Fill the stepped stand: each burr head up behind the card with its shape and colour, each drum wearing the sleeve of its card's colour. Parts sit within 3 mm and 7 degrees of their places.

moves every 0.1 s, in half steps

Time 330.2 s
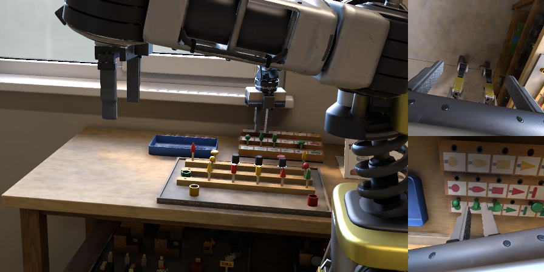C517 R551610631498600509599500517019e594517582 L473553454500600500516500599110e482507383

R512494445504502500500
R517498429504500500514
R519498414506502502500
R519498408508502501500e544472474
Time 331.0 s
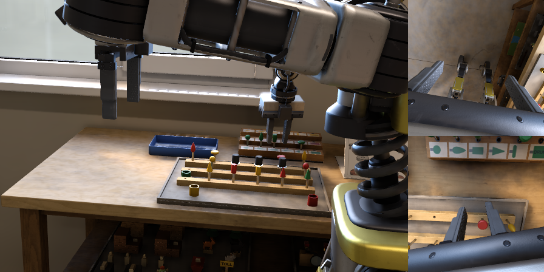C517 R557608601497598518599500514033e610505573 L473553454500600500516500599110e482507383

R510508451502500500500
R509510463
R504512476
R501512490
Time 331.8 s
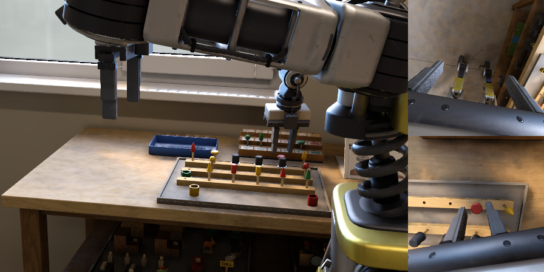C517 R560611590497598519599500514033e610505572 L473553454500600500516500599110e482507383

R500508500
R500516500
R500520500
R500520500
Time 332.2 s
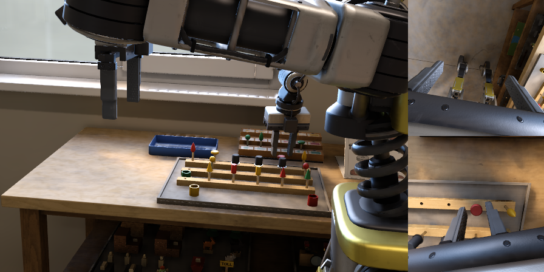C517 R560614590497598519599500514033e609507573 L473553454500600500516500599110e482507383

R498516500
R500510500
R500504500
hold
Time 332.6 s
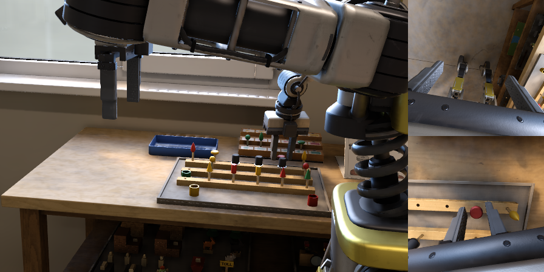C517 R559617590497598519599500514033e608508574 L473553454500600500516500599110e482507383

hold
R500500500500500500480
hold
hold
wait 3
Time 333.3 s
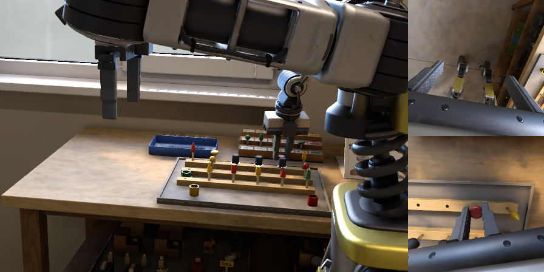C517 R559617590497598519599500514021e608508574 L473553454500600500516500599110e482507383

R500492500500500500490
R500480500
R500464500e525486482
R500452506500502500500
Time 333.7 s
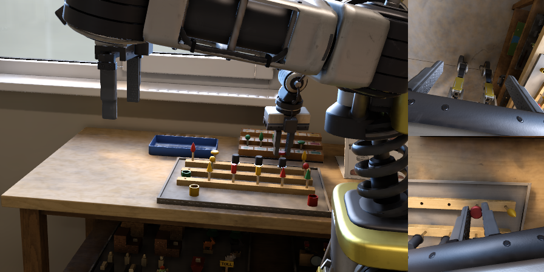C517 R559612590497598519599500514020e610506572 L473553454500600500516500599110e482507383

R498452526500504500500
R500464550500506500500
R502478576500508500500
R509486592500510500500e491510509
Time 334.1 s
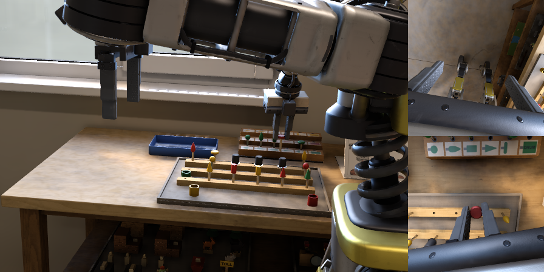C517 R560604600498598519600500510020e612503570 L473553454500600500516500599110e482507383

R518494597500512500500e491516511
R528498598500514500500e487518513
R538500595502514500500e489516511
R545500589502512500500e489518511
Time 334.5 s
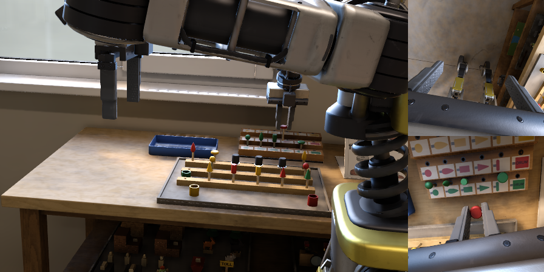C517 R565603622500598519600500500020e609507573 L473553454500600500516500599110e482507383

R548500578500510500500e491518509
R551502566500510500500e493520509
R548504554502506500500
R543508543502504498500
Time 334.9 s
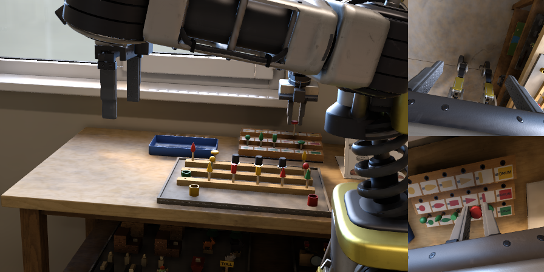C517 R576604636501598519600500493020e608511575 L473553454500600500516500599110e482507383

R535512531
R524516522
R513516511
R504512504
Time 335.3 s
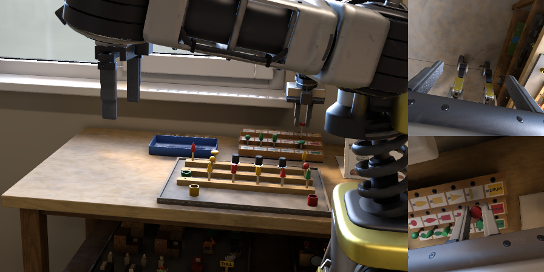C517 R582607642502598519600500492020e606514576 L473553454500600500516500599110e482507383

R500506500
hold
hold
hold
R500502500
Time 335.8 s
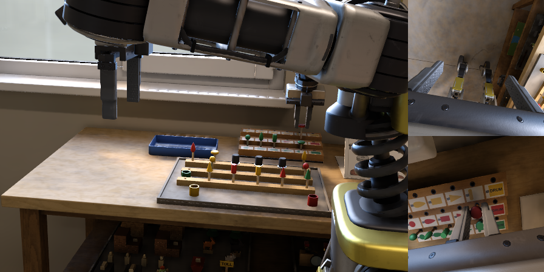C517 R582608642502598519600500492020e605514576 L473553454500600500516500599110e482507383

R500504500
R498508500
R500510500
R500510500
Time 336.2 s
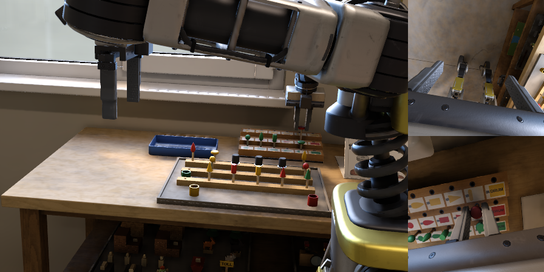C517 R582610642502598519600499492020e605515577 L473553454500600500516500599110e482507383

R500510500
R500510502
R500512502
R500512500
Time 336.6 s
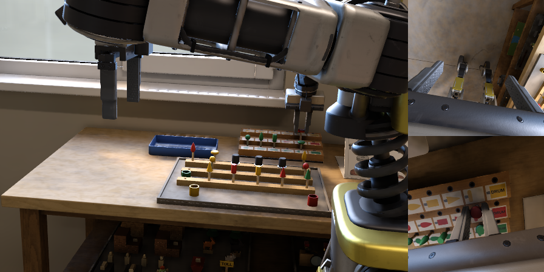C517 R581612642502598519600500492020e603516578 L473553454500600500516500599110e482507383

R500512500
R500510500
R500508500
hold
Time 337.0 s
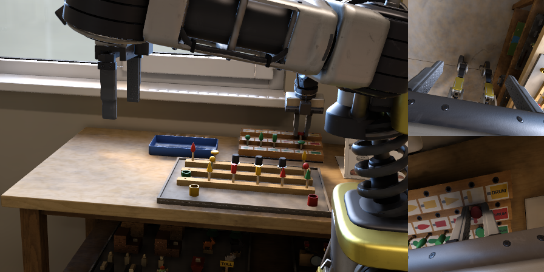C517 R581614642502598520600500492020e602516578 L473553454500600500516500599110e482507383

hold
R500500500500500500510
R500500500500502500508
hold
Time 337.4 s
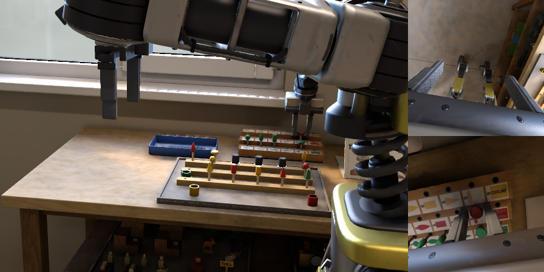C517 R581614642502598519600500491028e602516578 L473553454500600500516500599110e482507383

hold
R500498500
R500488500
R500478496
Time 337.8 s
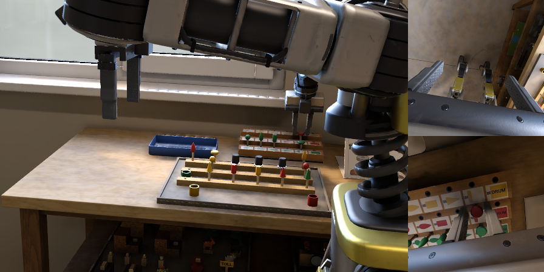C517 R581613642502598519600500491028e603516578 L473553454500600500516500599110e482507383

R499466484
R495462466498498502500
R493470440e544468471
R489482415496498500500e542466469
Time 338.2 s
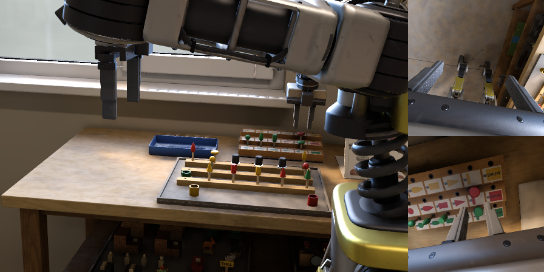C517 R580606632501598519600500492028e610510573 L473553454500600500516500599110e482507383

R486492399494498500500
R486498393494498500500
R485500391494498500500e520466474
R485502389494498500500e520472474
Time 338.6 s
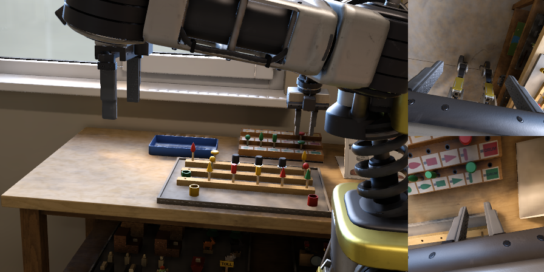C517 R578605611501599515600500494028e616501567 L473553454500600500516500599110e482507383

R485502389494498500500e518476477
R487500391494496500500e514480479
R488500397494498500500e511484483
R489502407494498500500e511492487
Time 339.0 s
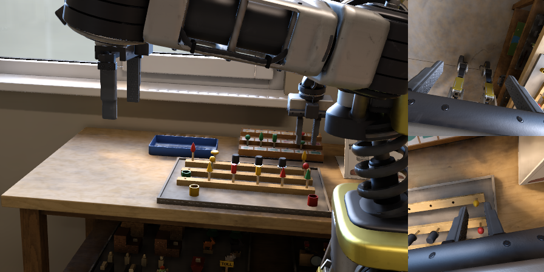C517 R574605585501599512600500496028e619497562 L473553454500600500516500599110e482507383

R490506421
R491510435
R494514450498500500500
R495516466
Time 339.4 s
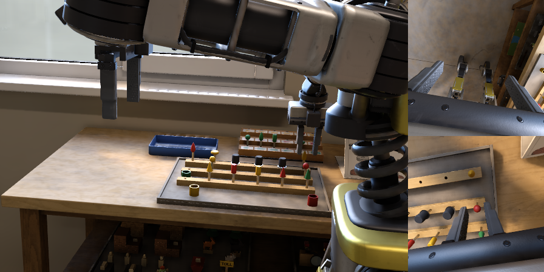C517 R573607572500599510600500496028e620498562 L473553454500600500516500599110e482507383

R497516482
R500514494
R500508500
R500502500
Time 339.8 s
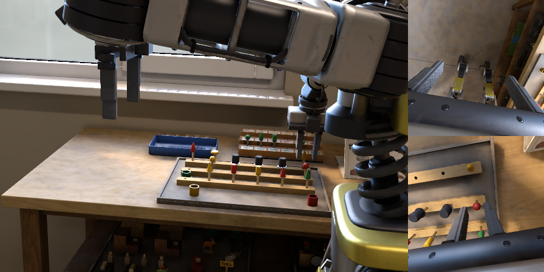C517 R572610571500600510600500496028e619500563 L473553454500600500516500599110e482507383

hold
hold
R500510500
R500522500
R500526500
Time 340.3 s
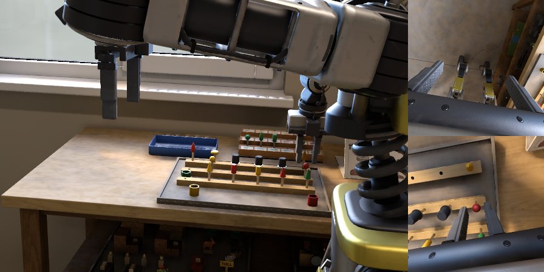C517 R572613571500600510600500496028e618502565 L473553454500600500516500599110e482507383

R500524500e495522510
R500520500e500520506
R500512500e498510504
R502506500
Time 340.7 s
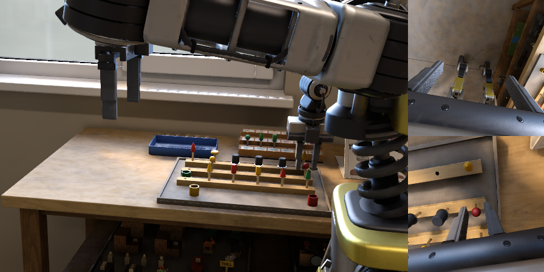C517 R573616571500600510600500496028e618505567 L473553454500600500516500599110e482507383

hold
R500500500
R500500500500500500480
hold
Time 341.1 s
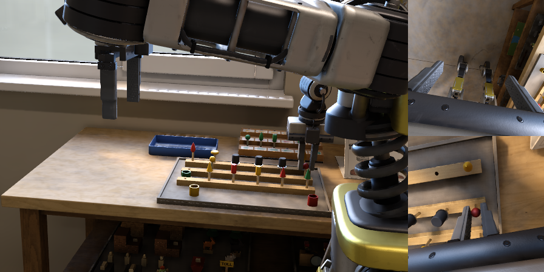C517 R573616571500600510600500496014e618505567 L473553454500600500516500599110e482507383

hold
hold
hold
R498500500500500500494
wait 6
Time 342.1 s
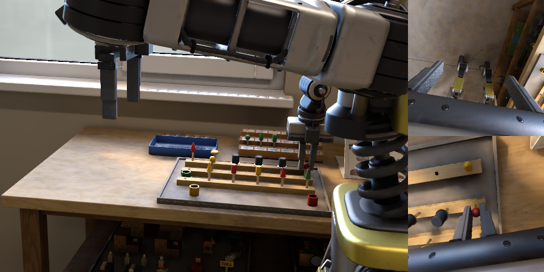C517 R573616571501600510600500496014e617505567 L473553454500600500516500599110e482507383

R498500500
hold
hold
R498490500
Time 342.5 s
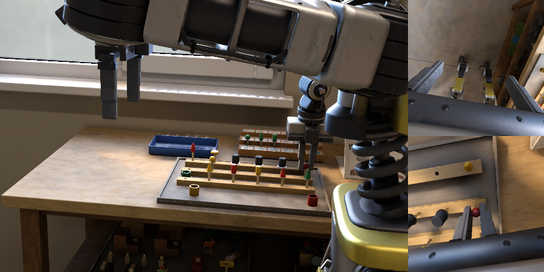C517 R572616571501600510600500496014e617505567 L473553454500600500516500599110e482507383

R498478500
R498460500
R496446504
R486444521e510470479
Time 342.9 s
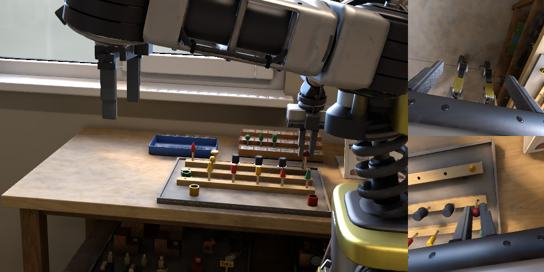C517 R572607571500600510600500496014e619499563 L473553454500600500516500599110e482507383

R467450541e498482496
R451464562500502500500e481500518
R442478577e467516535
R441488587500502500500e461526541
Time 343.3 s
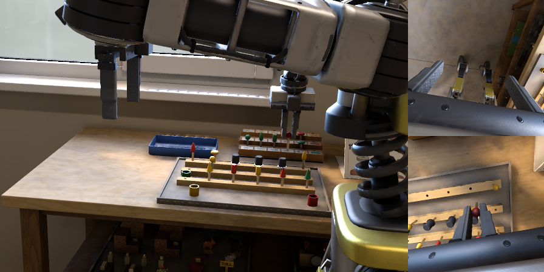C517 R562600583501600510600500496014e616499566 L473553454500600500516500599110e482507383

R445496591500502500500e457532541
R449500592500502500500e459534537
R453500596e457534535
R459500597502502500500e452534534
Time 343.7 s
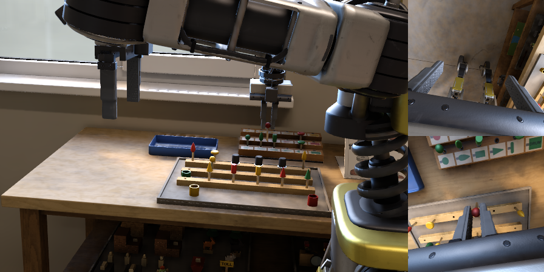C517 R550599606501600509600500494014e606506575 L473553454500600500516500599110e482507383

R466500599502504500500e452534530
R470500603
R476500602
R482504598502502500500
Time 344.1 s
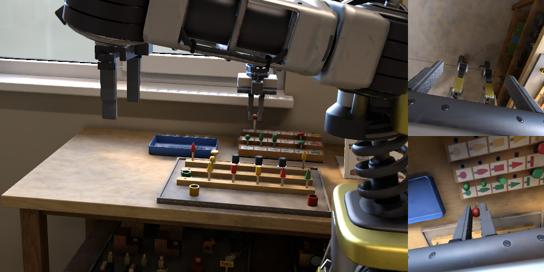C517 R544599626501600509600500493014e595514581 L473553454500600500516500599110e482507383

R487510589
R492516577502502500500
R497520562
R501526544
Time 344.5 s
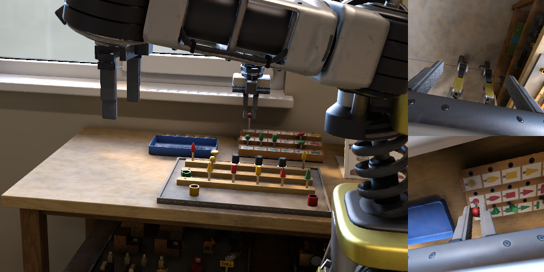C517 R541603644501600509600500491014e582521584 L473553454500600500516500599110e482507383

R502528526
R501522512
R500516504
R502508502
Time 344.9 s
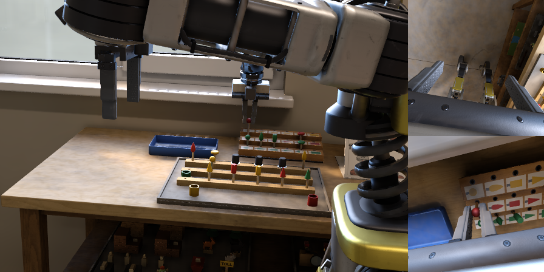C517 R542608646501600510600500491014e577524585 L473553454500600500516500599110e482507383

hold
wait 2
R500502500
R502506498
R502510498
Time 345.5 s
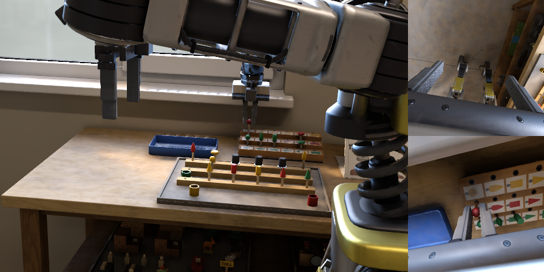C517 R542609646501600510600500491014e576524585 L473553454500600500516500599110e482507383

R500510500
R498510500
R500510500
R502512500
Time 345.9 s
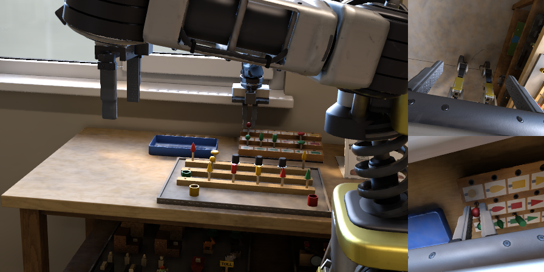C517 R542611646501600510600500491014e575525585 L473553454500600500516500599110e482507383

R500512500
R500510500
R500510500
R500510500
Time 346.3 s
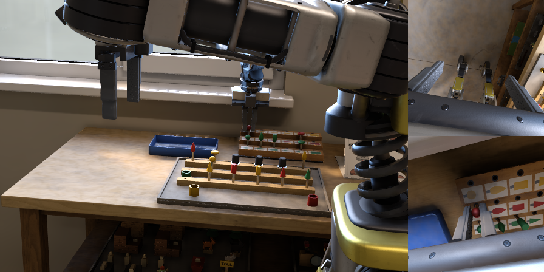C517 R542613646501600510600500491014e574526585 L473553454500600500516500599110e482507383

hold
hold
R500500500500500500510
R500500500500500500507
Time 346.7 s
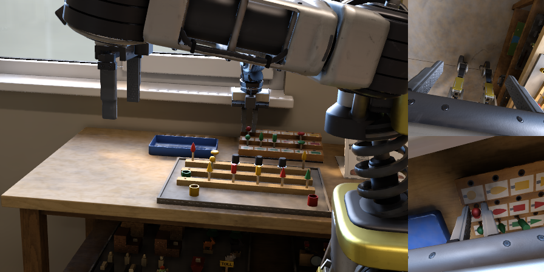C517 R542614646501600510600500491022e574527585 L473553454500600500516500599110e482507383

hold
hold
hold
R500494500
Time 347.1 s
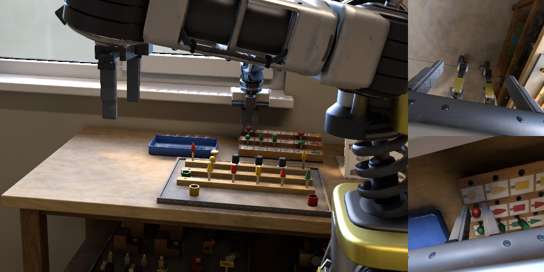C517 R542614646501600510600500491021e574527585 L473553454500600500516500599110e482507383

R500484500
R500470496
R497456488500496500500
R493458466500492500500
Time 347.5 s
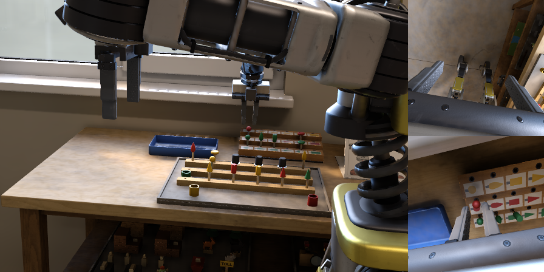C517 R541608645501600510600500492021e578523585 L473553454500600500516500599110e482507383

R489472441500488500503
R486486419500480500500
R482494403498474500500
R480498395498470502500e545482488
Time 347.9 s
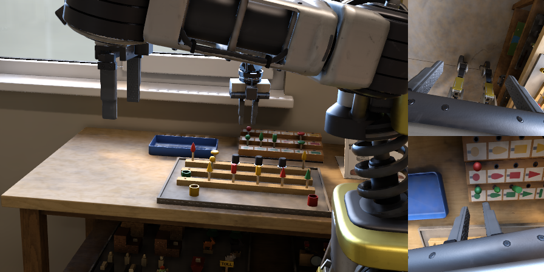C517 R538603625499599510600500509024e589516583 L473553454500600500516500599110e482507383

R480500393498468500500
R480500393498466500500
R480502393500464500500
R480500393500464500500
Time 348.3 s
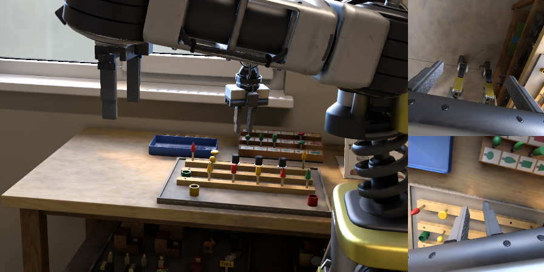C517 R534603602496599510594500535024e596513581 L473553454500600500516500599110e482507383

R482500393498464500500
R480500395498464500500
R480500395498466500500
R480500399498472500500
